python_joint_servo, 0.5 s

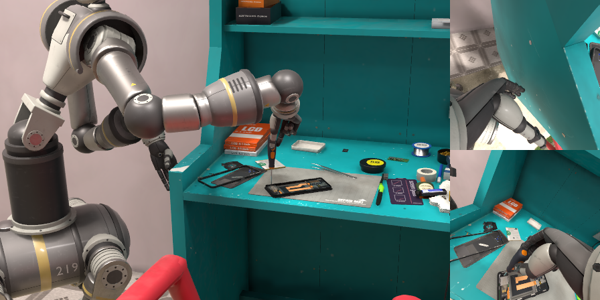R joints 5 73 40 93 113 -85 -47, 525 -482 872, -17 18 -97, 71 70 1, 14, tips 13 25 105, 21 52 106, 5 49 105, -9 37 47, -18 35 43. L joints 33 -1 -69 120 0 -86 132, 356 -233 727, -15 -90 -41, -48 -30 83, 81, tips 13 10 103, 18 -89 104, 3 -89 105, -11 -90 102, -24 -88 86. Torso joints 112. Camera -230 -1834 1407, 39 86 -34, 90 -43 -3
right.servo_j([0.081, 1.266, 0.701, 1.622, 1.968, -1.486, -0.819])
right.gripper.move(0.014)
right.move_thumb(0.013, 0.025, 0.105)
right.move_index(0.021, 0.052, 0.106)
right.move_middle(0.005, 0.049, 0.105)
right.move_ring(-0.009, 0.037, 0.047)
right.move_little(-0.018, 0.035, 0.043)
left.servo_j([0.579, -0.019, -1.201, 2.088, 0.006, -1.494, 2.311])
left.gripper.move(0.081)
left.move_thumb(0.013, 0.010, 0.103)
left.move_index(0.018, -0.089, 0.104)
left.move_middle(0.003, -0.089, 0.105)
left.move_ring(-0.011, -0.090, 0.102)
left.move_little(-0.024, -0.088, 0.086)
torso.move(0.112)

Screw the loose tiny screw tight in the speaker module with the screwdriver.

right.servo_j([-0.045, 1.033, 0.934, 1.905, 1.591, -1.286, -0.149])
right.gripper.move(0.000)
right.move_thumb(0.015, 0.035, 0.102)
right.move_index(0.018, 0.043, 0.102)
right.move_ring(-0.009, 0.037, 0.046)
left.servo_j([0.580, -0.020, -1.200, 2.086, 0.007, -1.493, 2.311])
